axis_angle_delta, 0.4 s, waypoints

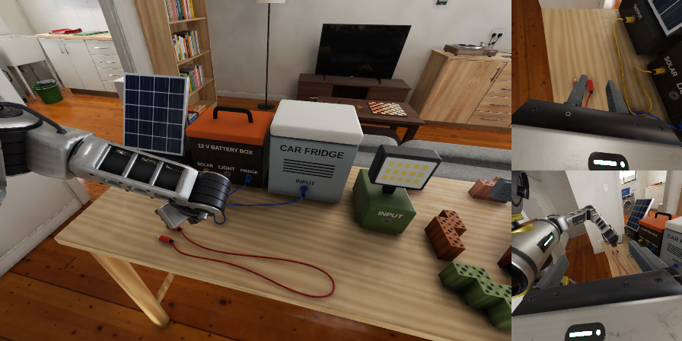R 263 -170 354, 10 99 -7, 99 -10 -5, 110. L 406 300 100, 28 69 -67, 93 -38 0, 36. Base. Camera 123 22 490, 76 20 -62, 25 -97 0

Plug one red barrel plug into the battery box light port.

right position: 0.0 0.0 0.0
left position: -0.4 0.8 -2.3; rotation: 0.15 0.06 0.99 1.8
base: 0.0 0.0 0.0
